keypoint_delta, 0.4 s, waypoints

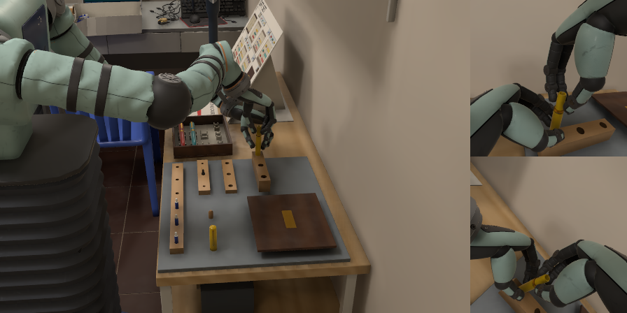R 53 552 1135, 0 100 -2, 99 0 15, 8, tips 12 30 104, 20 52 105, 5 49 104. L 53 595 1140, 7 57 -82, -100 0 -9, 13, tips 13 -27 104, 20 -53 106, 6 -52 106. Base. Camera 661, 0 48 88, 100 0 0

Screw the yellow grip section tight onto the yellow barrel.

R500500499513500474490500526t501497500i500502500m500505501 L500500500495500500505500500t500502500i500497499m500497500 B500500500
